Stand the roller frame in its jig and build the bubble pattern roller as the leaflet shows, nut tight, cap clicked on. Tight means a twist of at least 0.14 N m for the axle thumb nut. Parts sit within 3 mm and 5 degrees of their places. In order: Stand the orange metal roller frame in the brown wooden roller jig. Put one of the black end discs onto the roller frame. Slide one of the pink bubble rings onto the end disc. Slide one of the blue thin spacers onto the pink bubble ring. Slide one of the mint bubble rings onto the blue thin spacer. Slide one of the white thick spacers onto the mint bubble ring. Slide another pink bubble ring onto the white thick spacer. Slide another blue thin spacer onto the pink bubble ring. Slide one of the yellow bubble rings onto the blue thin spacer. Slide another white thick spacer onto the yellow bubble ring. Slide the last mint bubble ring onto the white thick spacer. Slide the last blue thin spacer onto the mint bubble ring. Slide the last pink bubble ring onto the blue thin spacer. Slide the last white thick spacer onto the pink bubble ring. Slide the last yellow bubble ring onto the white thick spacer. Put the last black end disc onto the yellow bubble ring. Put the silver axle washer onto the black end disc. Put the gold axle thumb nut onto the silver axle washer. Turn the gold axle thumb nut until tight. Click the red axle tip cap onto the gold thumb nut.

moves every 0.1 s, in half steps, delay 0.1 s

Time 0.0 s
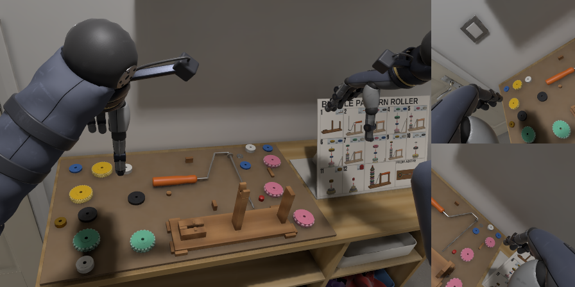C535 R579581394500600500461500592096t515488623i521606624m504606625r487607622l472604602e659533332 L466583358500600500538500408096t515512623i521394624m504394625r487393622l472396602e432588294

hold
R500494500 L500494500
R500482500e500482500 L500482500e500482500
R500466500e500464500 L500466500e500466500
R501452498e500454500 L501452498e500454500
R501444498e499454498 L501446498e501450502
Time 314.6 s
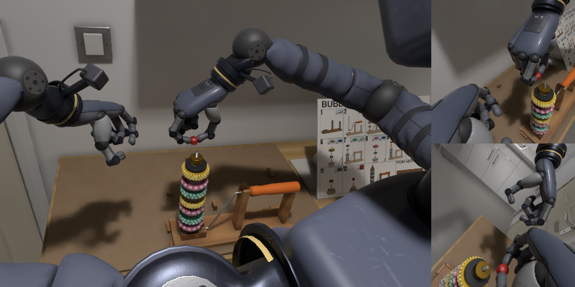C535 R498598385500600500405500468003t518533606i518559608m506545563r489543556l478542551e596571399 L469595369545589491481500402020t517477606i517429607m507457574r490460566l478461560e417558274

R509500485499500506500
R509502484499500506500e516500501
R507504487
R504504491
R503506495
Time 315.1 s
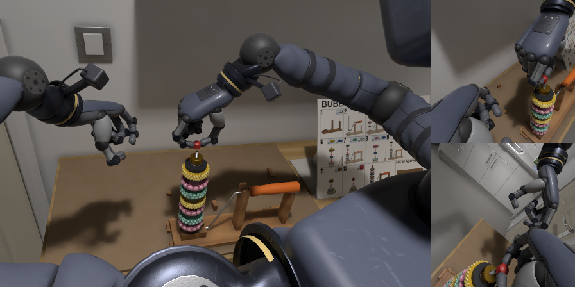C535 R500598381496600499406496467003t518533606i518559608m506545563r489543556l478542551e600572399 L469595369545589491481500402020t517477606i517429607m507457574r490460566l478461560e417558274

R502506498
R500506500
R500508500
R500508500
R500508500
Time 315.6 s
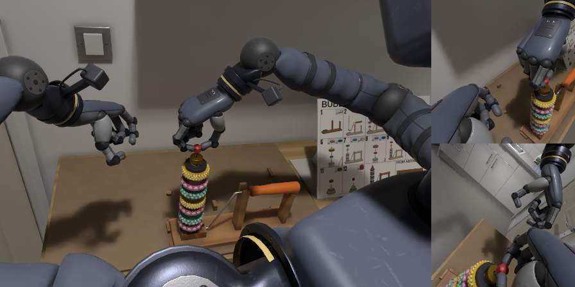C535 R500600381496600499406496467003t518533606i518559608m506545563r489543556l478542551e600573399 L469595369545589491481500402020t517477606i517429607m507457574r490460566l478461560e417558274

R500506500
hold
hold
hold
R500502500t500509496i502489494r500500501l501499500
R500504500t501513493i503485491
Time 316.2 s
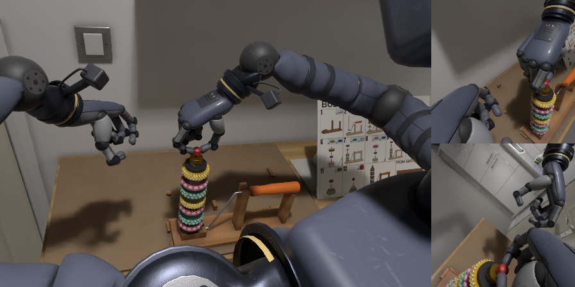C535 R500601381496600499406496467003t518533606i518559608m506545563r489543556l478542551e600574399 L469595369545589491481500402020t517477606i517429607m507457574r490460566l478461560e417558274

R502506500t501514493
R502508500i504484490r500501499
R500510500t501515493
R500512500
R500514500
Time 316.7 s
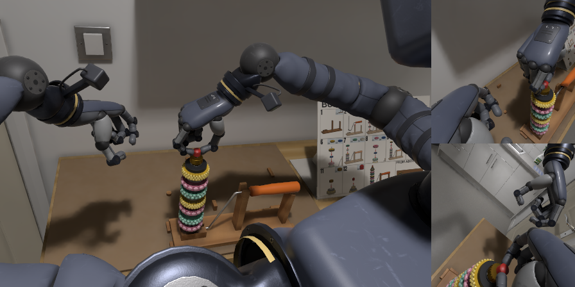C535 R500602381496600499406496467003t518533606i518559608m506545563r490543556l478541551e601574399 L469595369545589491481500402020t517477606i517429607m507457574r490460566l478461560e417558274

hold
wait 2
R502506502t500513494i503485492l500501500
R502500502t500512495i503486493
R500496502t500511495i503487493
R500492500t500510495
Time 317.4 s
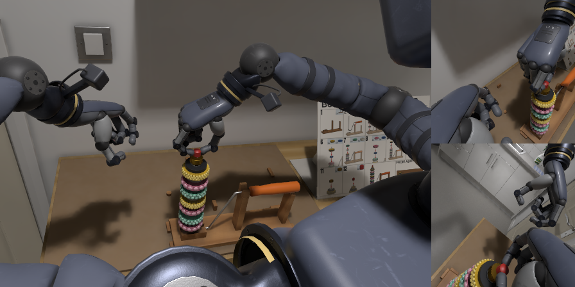C535 R500602381496600499406496467003t518533606i518559608m506545563r490543556l478542551e601574399 L469595369545589491481500402020t517477606i517429607m507457574r490460566l478461560e417558274

Ri501488493
Rt500510495i496490493
hold
hold
Rt502509495
hold
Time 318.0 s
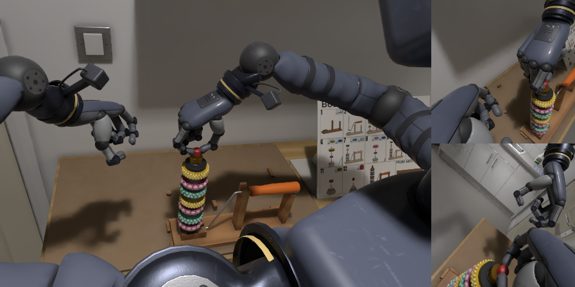C535 R500602381496600499406496467003t517533607i518559609m506545563r490543556l478542551e600574399 L469595369545589491481500402020t517477606i517429607m507457574r490460566l478461560e417558274

R500498498
R499498496
R499502496
R500504498
hold
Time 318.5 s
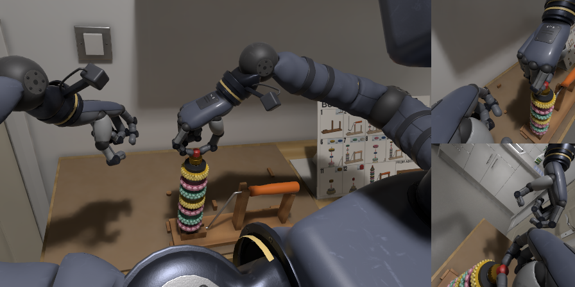C535 R500602380496600499406496467003t517533607i518559608m506545563r490543556l478542551e600574399 L469595369545589491481500402020t517477606i517429607m507457574r490460566l478461560e417558274

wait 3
R502502500
hold
hold
Rt501505498i501494497
Rt500500501i500499500
Rt500498500i500501500
Rt500497501i500503500
Rt500496500i500504500
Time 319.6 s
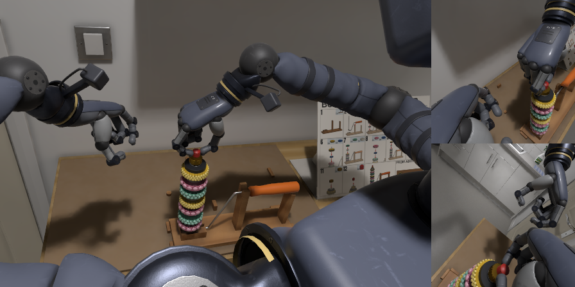C535 R500602380496600499406496467006t517532607i518560608m506545563r490543556l478542551e600574399 L469595369545589491481500402020t517477606i517429607m507457574r490460566l478461560e417558274

Rt500493501i499509500m500499503r500499502l500499501
R500500500t499492500i498510499m500500506r500498505l501498505
Ri499507499m500499507r500499504l500499503
Rt500498499m500500506r500497504l501498505
Rm500500505r500498504l500499504
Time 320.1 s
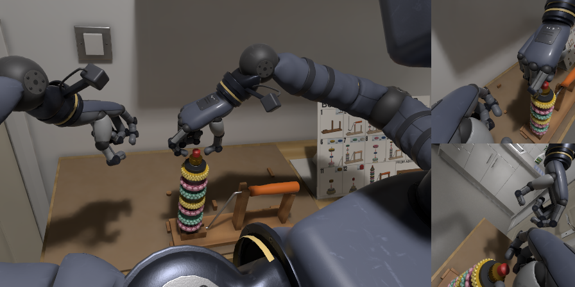C535 R500602380496600499406496468020t516522607i517571608m506544570r490542560l478541554e600575399 L469595369545589491481500402020t517477606i517429607m507457574r490460566l478461560e417558274

Rl501499504
Rm500500502
R500490500r500500502
R500472500l500500501
R509452504500500502500
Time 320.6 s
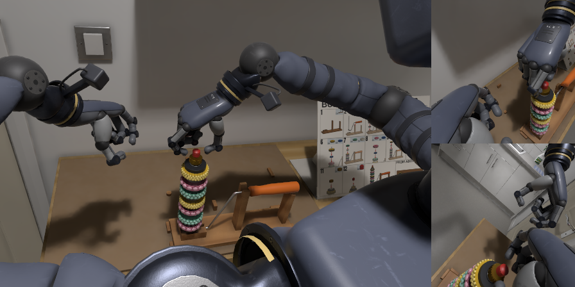C535 R500601380496600499406496467020t517523606i517572608m506544574r490540565l479539559e600574399 L469595369545589491481500402020t517477606i517429607m507457574r490460566l478461560e417558274

R525436507497500504500r500501501
R552438515497500505500
R581450524496500509500
R598464532496500511500e602502492
R604468533496500511500
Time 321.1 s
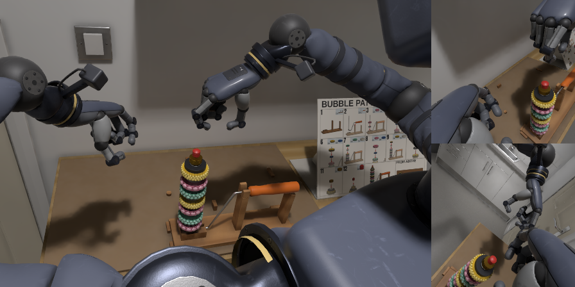C535 R513587384490599497406490468020t517523606i517572608m506544574r490540566l478539560e610570400 L469595369545589491481500402020t517477606i517429607m507457574r490460566l478461560e417558274

R602468531496500511500
R600468530496500509500
R586472527496500507500
R567480522496498507500
R540490512
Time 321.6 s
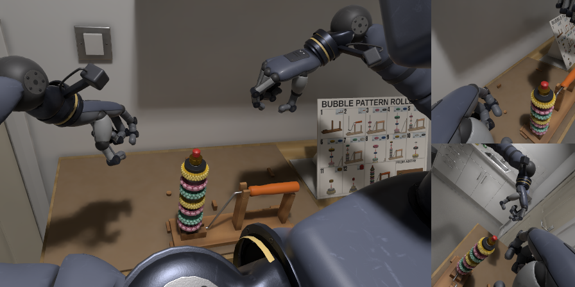C535 R537579392480598494407480469020t517523606i517572608m506544574r490540566l478539560e635573394 L469595369545589491481500402020t517477606i517429607m507457574r490460566l478461560e417558274

R517496505
hold
hold
hold
hold
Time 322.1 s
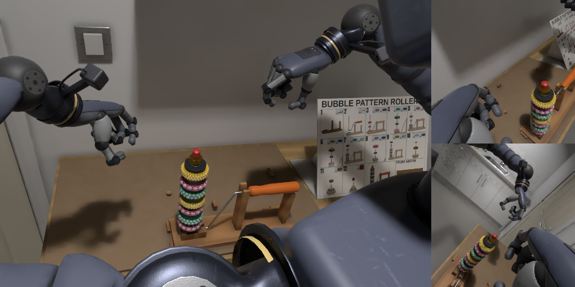C535 R541578393480598493408479468020t517523606i517572608m506544574r490540566l478539560e640574392 L469595369545589491481500402020t517477606i517429607m507457574r490460566l478461560e417558274

hold
hold
hold
hold
hold
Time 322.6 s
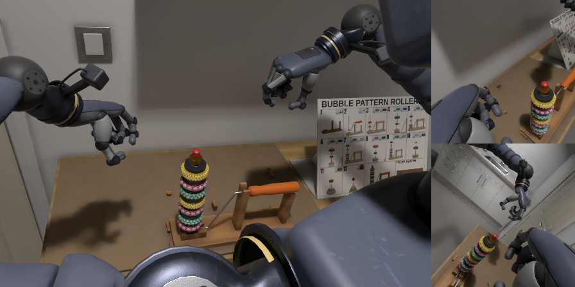C535 R541578393480598493408479468020t517523606i517572608m506544574r490540566l478539560e639574392 L469595369545589491481500402020t517477606i517429607m507457574r490460566l478461560e417558274

R500500500
hold
hold
hold
hold
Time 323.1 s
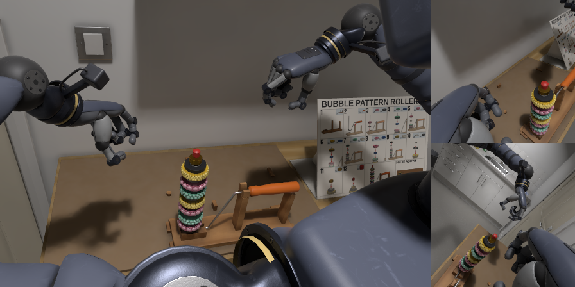C535 R541578393480598493408479468020t517523606i517572608m506544574r490540566l478539560e639574392 L469595369545589491481500402020t517477606i517429607m507457574r490460566l478461560e417558274

done
